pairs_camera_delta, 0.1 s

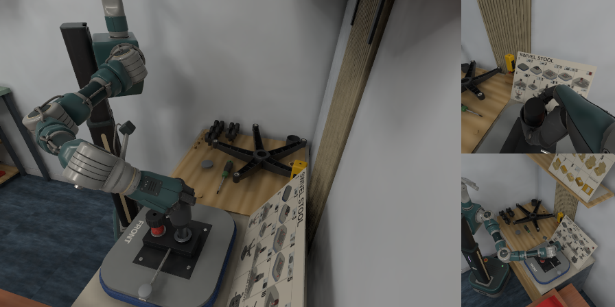R -134 108 631, 12 42 90, 97 16 -20, 52, tips 15 11 124, 23 79 126, 7 77 126, -10 41 59, -22 40 54. Base. Camera 1429, 2 -82 -57

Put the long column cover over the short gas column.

position x=-1 y=+9 z=+6 rotation rx=+9.1 ry=+1.7 rz=-2.0 grip=-15 thumb thumb_x=+1 thumb_y=+6 thumb_z=+0 index index_x=+0 index_y=-5 index_z=-1 middle middle_x=+0 middle_y=-3 middle_z=+0 ring ring_x=+0 ring_y=+0 ring_z=+0 little little_x=+1 little_y=+0 little_z=+0 | base forward=+0 left=+0 turn_left=+0.0
